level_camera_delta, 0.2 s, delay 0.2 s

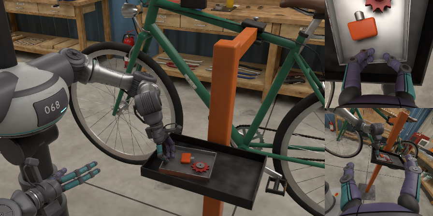R -171 398 503, 52 7 85, 79 -42 -45, 83, tips 0 -50 96, 8 49 97, -8 49 97. L 13 541 738, 31 94 -15, -43 0 -90, 14, tips 0 13 96, 8 -12 97, -8 -13 97. Camera 560, 0 46 89, 100 1 0

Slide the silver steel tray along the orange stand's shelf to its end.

R500500500 L477501518505507509501t500500500i500500500m500500500
